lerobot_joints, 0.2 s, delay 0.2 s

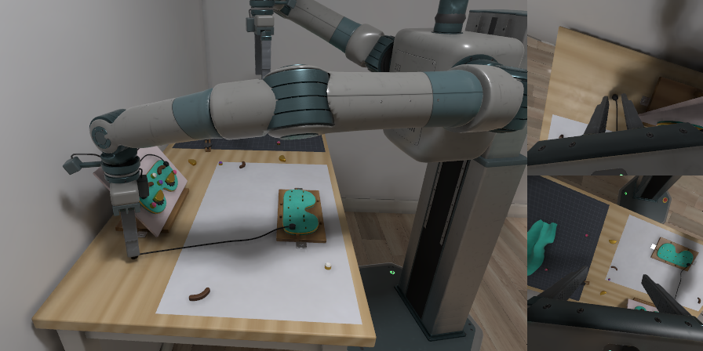R joints 121 49 -92 119 -62 98 -108, 469 -232 295, 0 0 -100, 0 100 0, 128. L joints 97 15 -119 48 -69 72 43, 814 193 33, 6 2 -100, 23 -97 0, 30. Torso joints 620. Base. Camera 621 823 516, -13 -88 -47, -99 15 0
{"right_j1.pos": 120.6, "right_j2.pos": 48.6, "right_j3.pos": -91.6, "right_j4.pos": 119.1, "right_j5.pos": -61.9, "right_j6.pos": 98.3, "right_j7.pos": -107.5, "right_grip.pos": 100, "left_j1.pos": 96.7, "left_j2.pos": 14.5, "left_j3.pos": -118.8, "left_j4.pos": 47.7, "left_j5.pos": -68.9, "left_j6.pos": 72.3, "left_j7.pos": 42.6, "left_grip.pos": 23, "t1.pos": 620.3, "forward.pos": 0.0, "left.pos": 0.0, "turn_left.pos": 0.0}

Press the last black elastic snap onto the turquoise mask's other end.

{"right_j1.pos": 120.6, "right_j2.pos": 48.6, "right_j3.pos": -91.6, "right_j4.pos": 119.1, "right_j5.pos": -61.9, "right_j6.pos": 98.3, "right_j7.pos": -107.6, "right_grip.pos": 100, "left_j1.pos": 96.0, "left_j2.pos": 13.8, "left_j3.pos": -119.5, "left_j4.pos": 46.6, "left_j5.pos": -68.7, "left_j6.pos": 72.0, "left_j7.pos": 49.6, "left_grip.pos": 23, "t1.pos": 620.3, "forward.pos": 0.0, "left.pos": 0.0, "turn_left.pos": 0.0}
